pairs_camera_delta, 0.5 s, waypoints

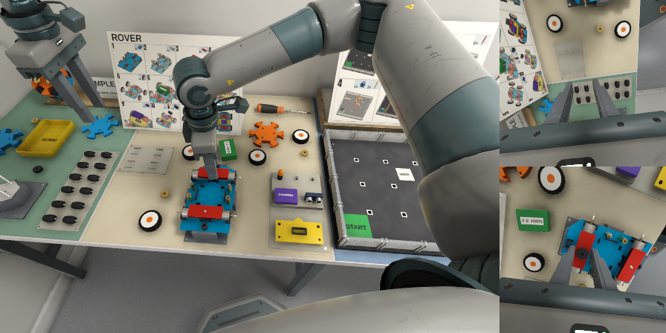R -99 6 624, 0 60 80, 10 80 -59, 33. L -359 -130 533, 0 59 80, -7 80 -59, 41. Base. Camera 587, 0 -60 -80

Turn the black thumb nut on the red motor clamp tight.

R: position x=-1 y=+0 z=+1 rotation rx=-0.1 ry=+21.3 rz=+28.5 grip=-19 | L: position x=+1 y=+0 z=+0 rotation rx=-0.5 ry=+0.3 rz=+0.4 | base forward=+0 left=+0 turn_left=+0.0
